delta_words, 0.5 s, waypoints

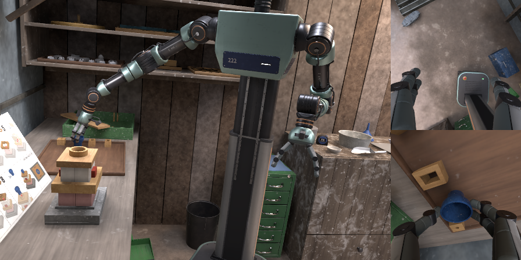R -543 523 1580, -31 95 2, -8 0 -100, 51, tips 0 -34 145, 12 34 147, -12 34 146. L 398 401 1089, -12 95 -27, -92 0 40, 126, tips 0 75 145, 12 -74 147, -12 -74 147. Base. Camera 1377, 3 26 96, 100 -10 0

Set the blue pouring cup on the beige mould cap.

R right 7 up 52 near 57 ccw 7 close 15t500514497i500488498m500489498 L right 0 tipaway 0 B500500500
